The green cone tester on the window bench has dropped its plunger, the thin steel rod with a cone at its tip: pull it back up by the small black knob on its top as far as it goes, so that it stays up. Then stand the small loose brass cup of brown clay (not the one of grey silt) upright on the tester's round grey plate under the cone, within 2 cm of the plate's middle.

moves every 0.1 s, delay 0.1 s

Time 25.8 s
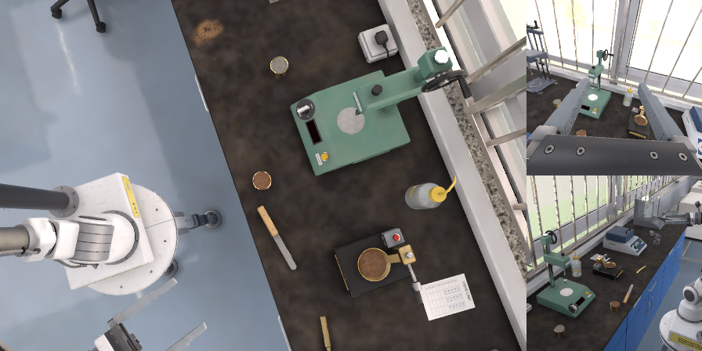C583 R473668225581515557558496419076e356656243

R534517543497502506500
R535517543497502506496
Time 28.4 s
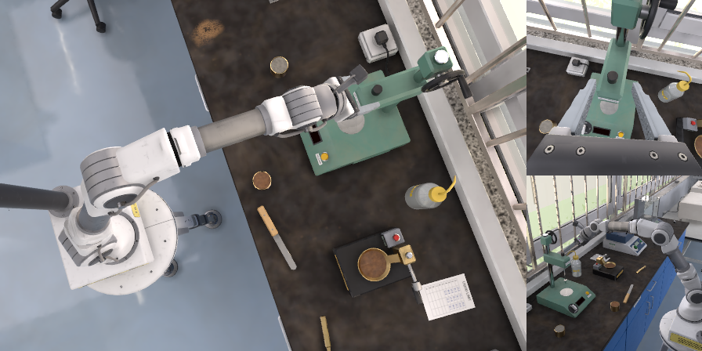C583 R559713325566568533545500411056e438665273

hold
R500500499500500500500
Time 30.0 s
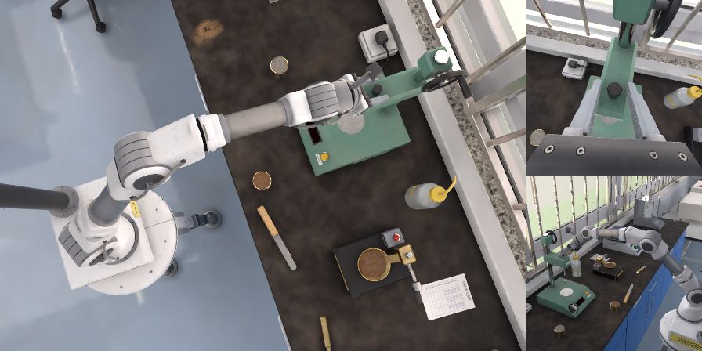C583 R567723330565568534546500411024e446674280

hold
hold
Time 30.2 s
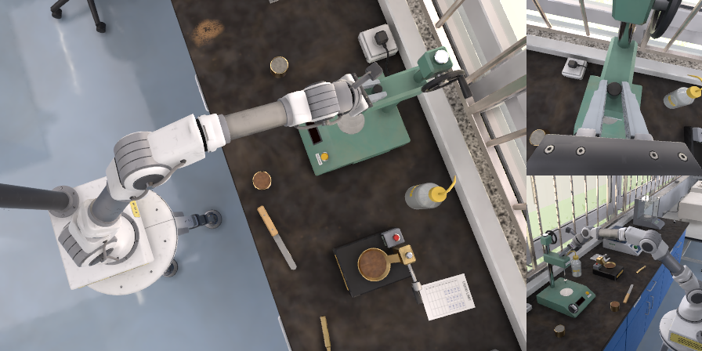C583 R567723330565568533546500411021e446674280

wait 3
R500494500
R500488500
R500481500
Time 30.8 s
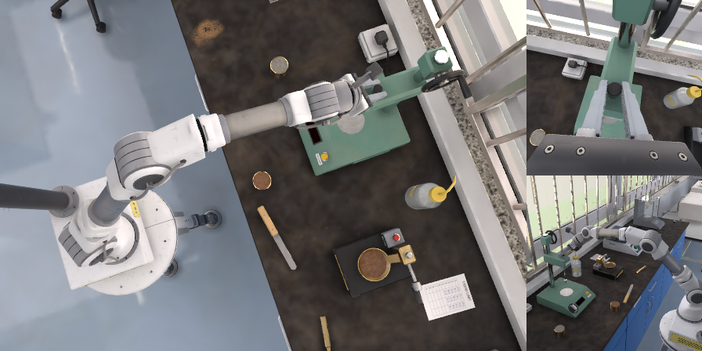C583 R567721330565568533546500411021e446674280

R500481500
R500483500
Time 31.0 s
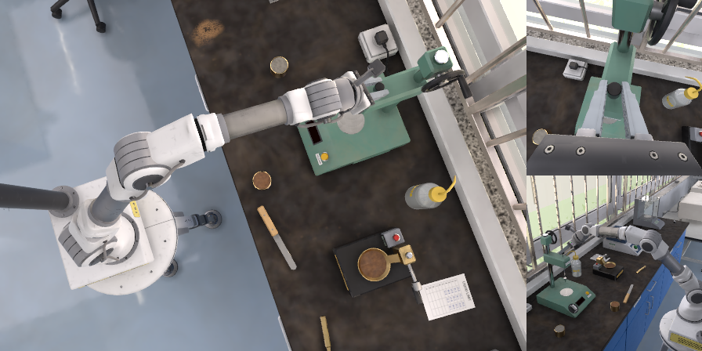C583 R567718330565568533546500411021e446674280

R500486500
R500491500
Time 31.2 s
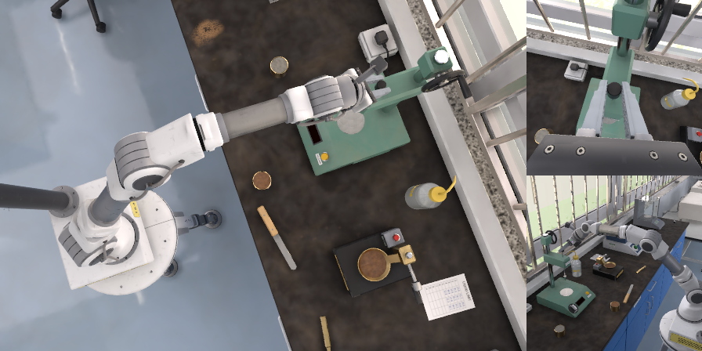C583 R567716330565569533546500411021e446674280

hold
hold
R500493500500501499519
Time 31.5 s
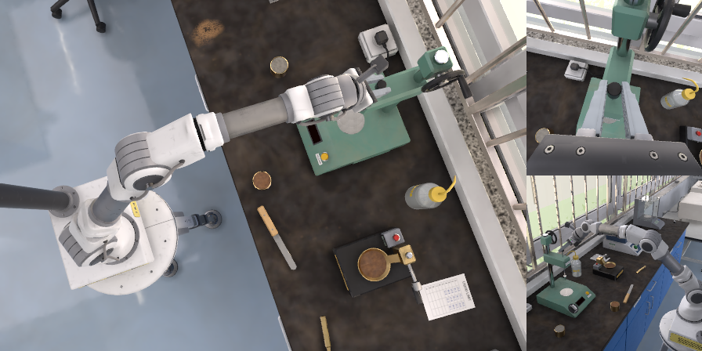C583 R567716330564569533546500411021e446674279

hold
hold
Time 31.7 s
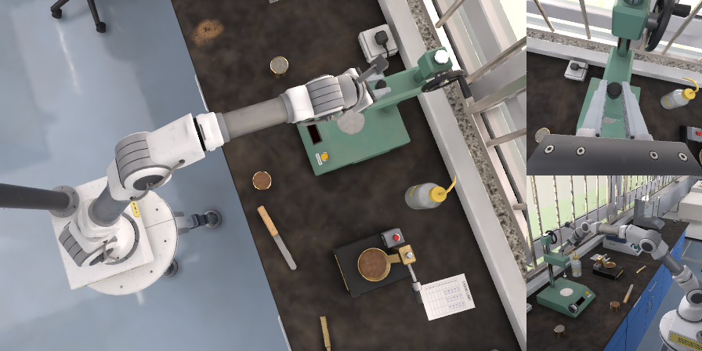C583 R568714330565568533546500411029e446673280

R500502500500500500500
R499502499500500500507
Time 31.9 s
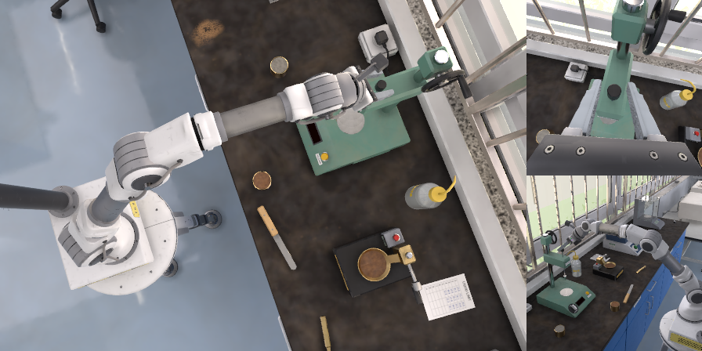C583 R567714330565568533545500411040e446673280

R490500495500499500500
R480500490501498499510
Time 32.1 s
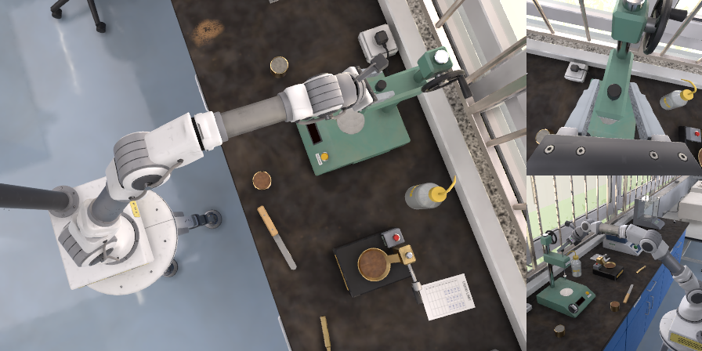C583 R567714330565568533545500411047e444672279

R468504483501497499500
R460510477501496499503
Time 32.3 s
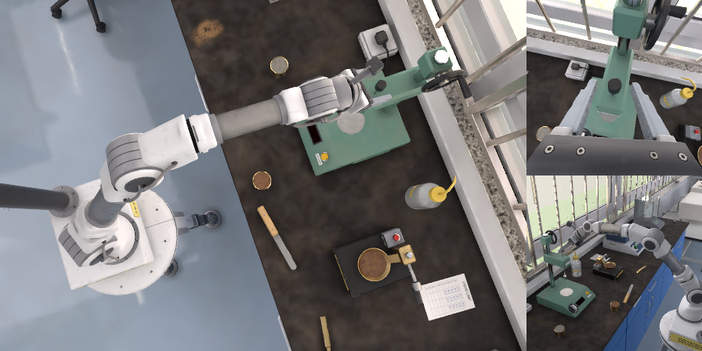C583 R562714328566567535547500412057e438666275

R458520475500496500500
R461528474500496500500
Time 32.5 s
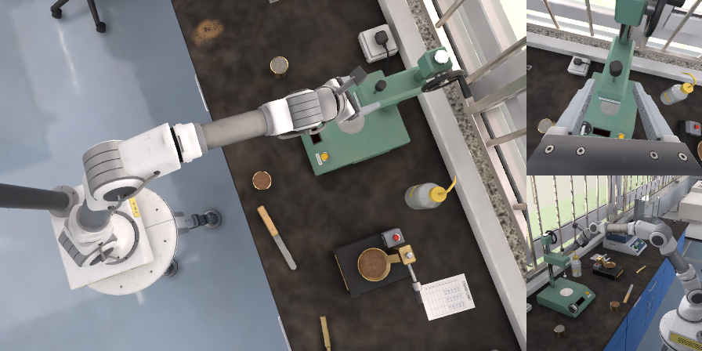C583 R554716323565566537550500413060e431660269

R465536475500496500500
R466537474500495500505
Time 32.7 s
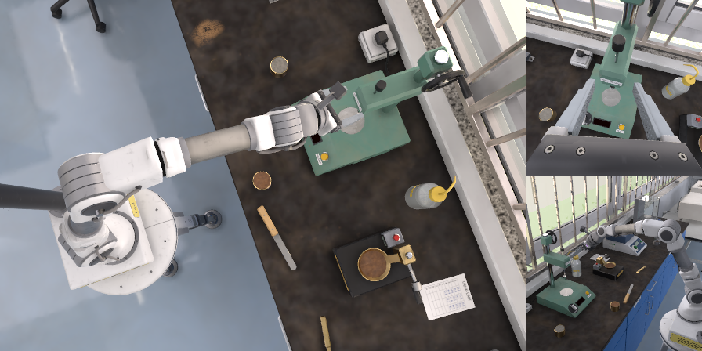C583 R546722318564566539552500414060e427656264

R467537475500495500500
R469535477501496500503
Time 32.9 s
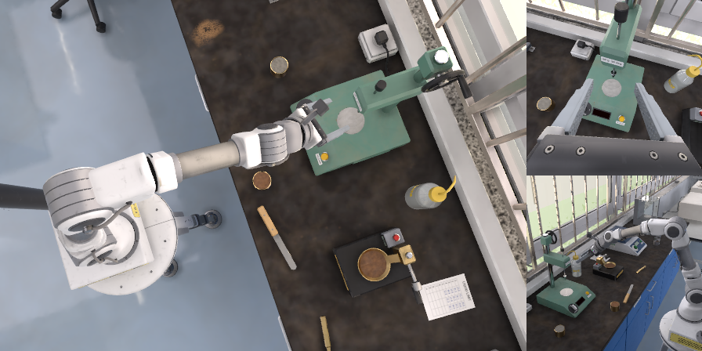C583 R540730313563566541555500416065e425654257

R473530480501497499500
R479524484500497499500e500497476
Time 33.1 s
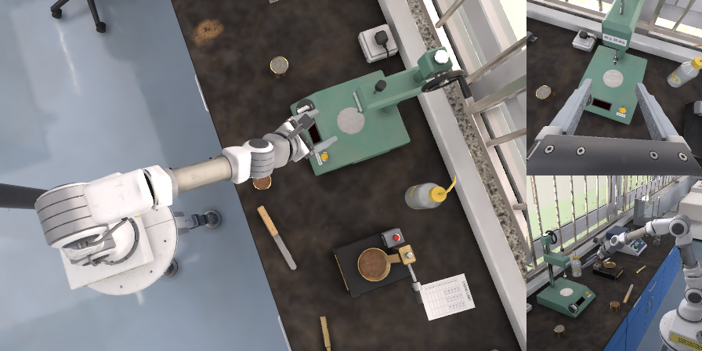C583 R532738308563565544557501418068e425653250

R483520488500497500500
R483520489500497500500
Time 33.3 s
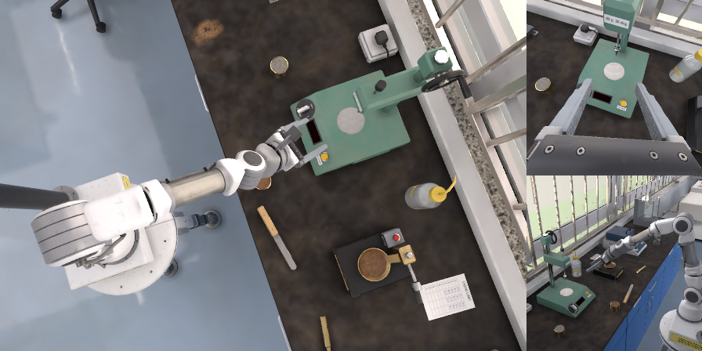C583 R529741306562565544558500418068e425653247

R480522486500497500500
R477525484500497500503
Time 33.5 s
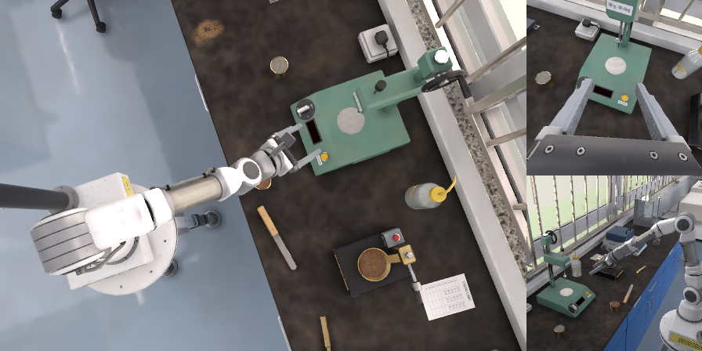C583 R526745303561565545559500419068e425653244

R475527482500497499505
R473531479501496499500
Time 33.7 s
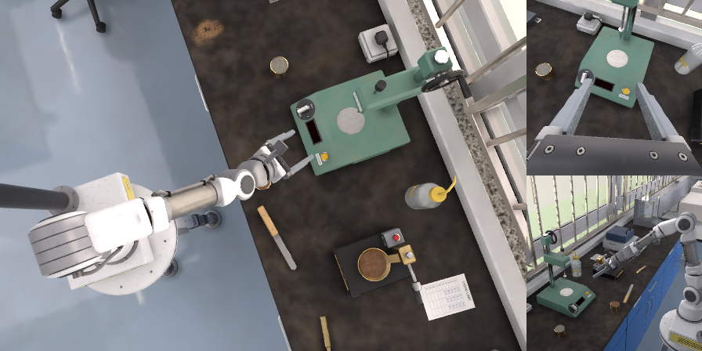C583 R521750300561564547561500421073e423652245

R470535477501496499500
R468538476501496499500
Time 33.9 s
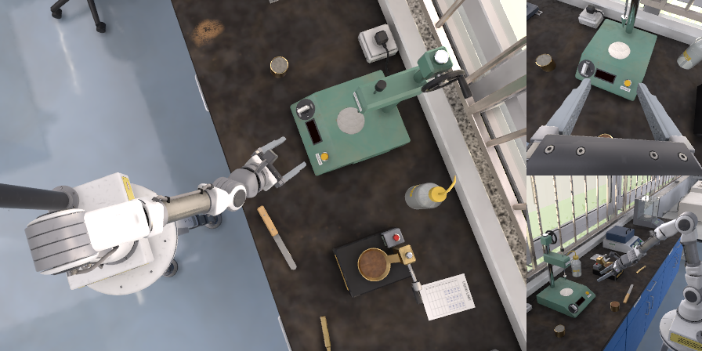C583 R515756296560564549563501422073e424652246

R467539476500496499505
R469540477500496499500
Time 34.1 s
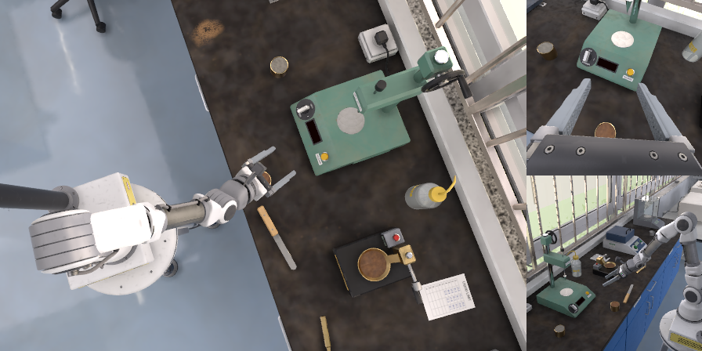C583 R509764291559563551565500424078e426653246

R471542479500496500500
R475546484500495500500
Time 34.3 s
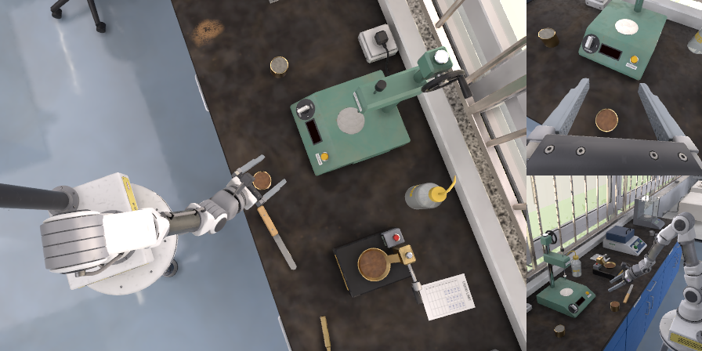C583 R503772286558562552567500426078e432656245

R482545489501495499500
R490538495501496499500
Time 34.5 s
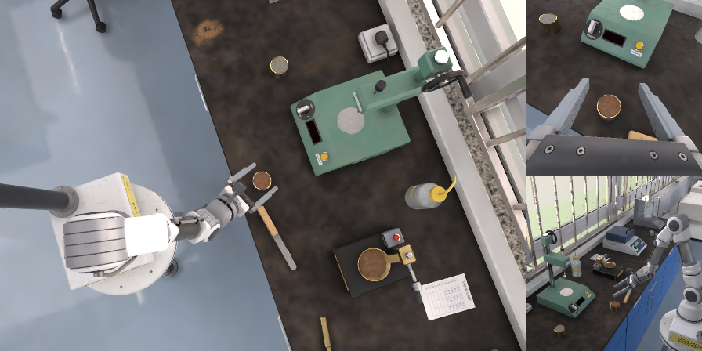C583 R498781283556562554569500428078e442661245

R497528500500497499500
R500514502500498500500
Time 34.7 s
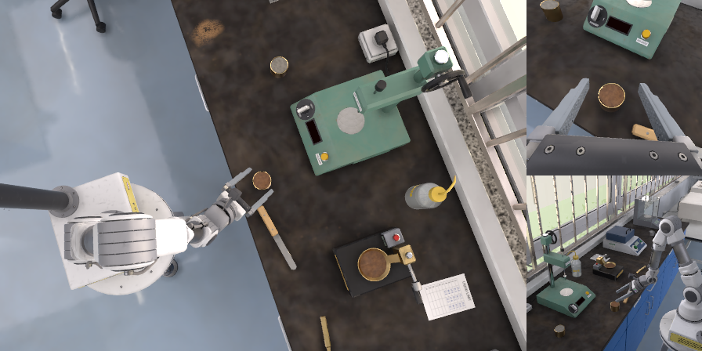C583 R496788283556561556571500430078e449666246

hold
R500500500
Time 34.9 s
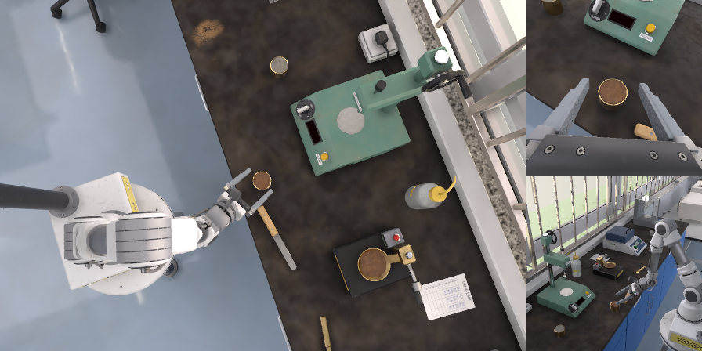C583 R496790283555561557572500431078e450667245

hold
hold
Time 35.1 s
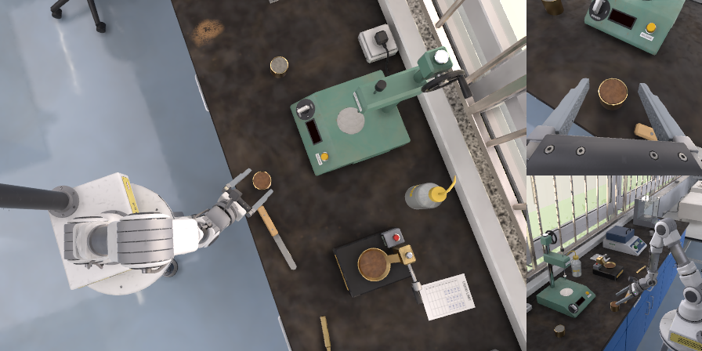C583 R496790283555561557572500431078e450667246

R502509502
R505519505
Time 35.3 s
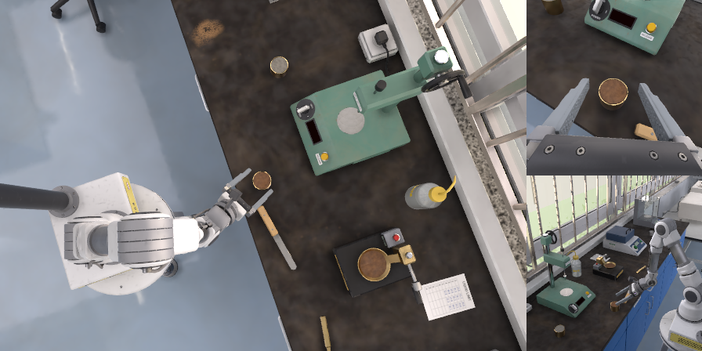C583 R496791283555561557572500431078e451668246

R507529508
R507530508
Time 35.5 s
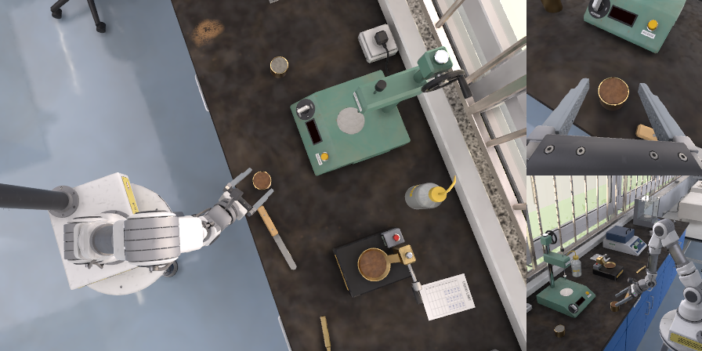C583 R498795284555561557572500431078e457673247

R506527507
R505519505
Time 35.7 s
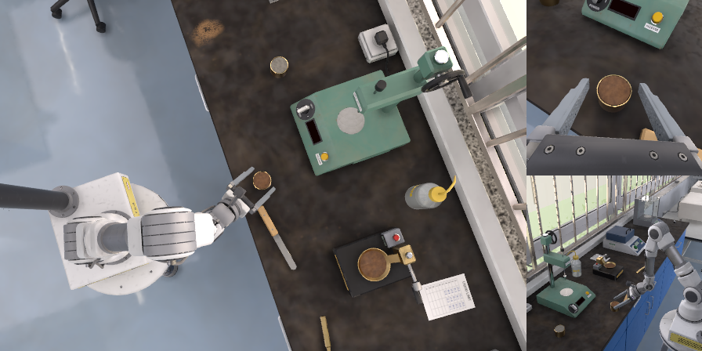C583 R499802286555561557572500431078e462678249

R503510503
hold
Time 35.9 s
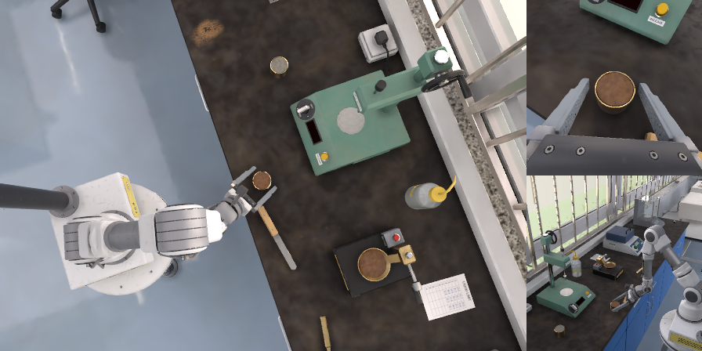C583 R500805287555561557572500431078e464681250

hold
R499500500500500500460
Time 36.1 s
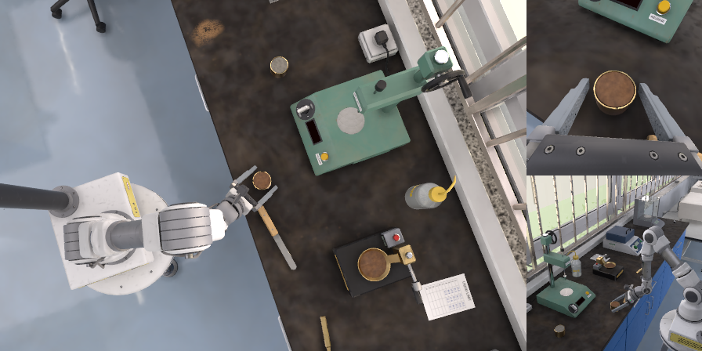C583 R500805287555561557572500431078e464681250

R499500500500500500460
R500500500500500500460
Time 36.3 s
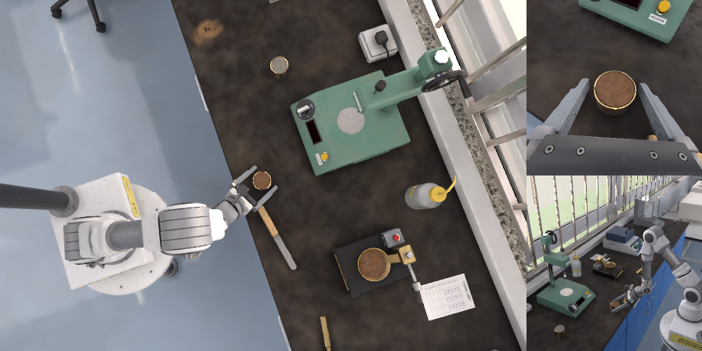C583 R500805287555561557572500431068e464681250

R500500500500500500460
R500500500500500500490
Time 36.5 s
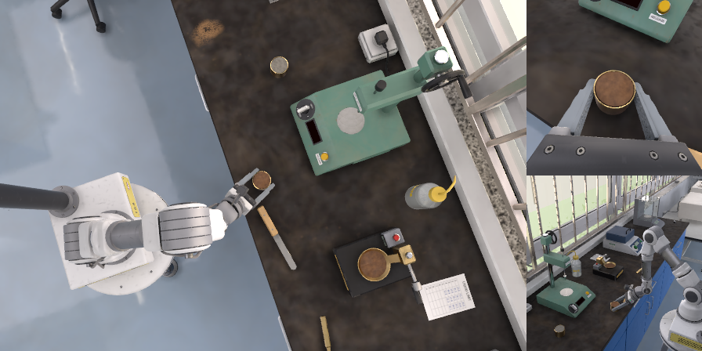C583 R500805287555561557572500431056e464681250

R500500500500500500490
R500500500500500500490
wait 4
R501488500
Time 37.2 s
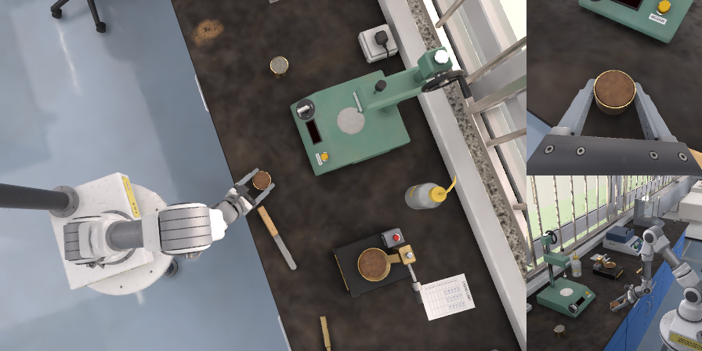C583 R500805287555561557572500431056e464681250

R503475502
R512461508500503499500
